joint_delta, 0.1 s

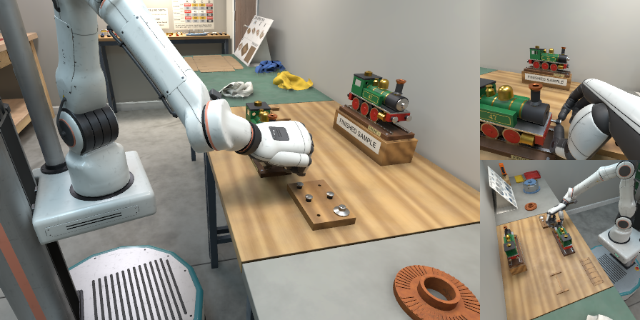R joints 61 7 125 60 67 -106, 487 -279 890, 39 42 -82, 91 -32 27, 2, tips 24 49 155, 26 82 157, 9 62 97, -14 59 86, -30 57 78. Torso joints 367. Base. Camera 89 -829 1260, 39 79 -48, 90 -44 1

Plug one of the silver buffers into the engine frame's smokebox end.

R500500501501500499498t501502499i500498499m500500500r500500500l501500500 B500500500
